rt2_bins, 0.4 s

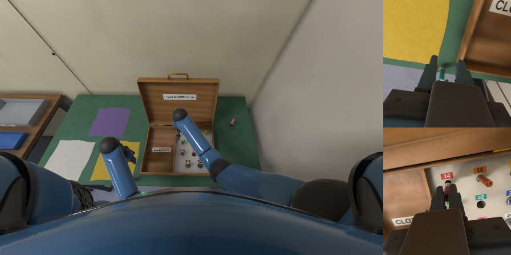R 527 57 94, 20 0 -98, -1 -100 0, 11. L 315 336 117, 0 -1 -100, -1 -100 1, 35. Base. Head 0 60. Camera 97 1 874, 50 0 -87, 0 -100 0

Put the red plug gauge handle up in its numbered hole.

0 130 128 125 128 128 128 254 128 128 128 128 128 128 161 128 128 128 128 128
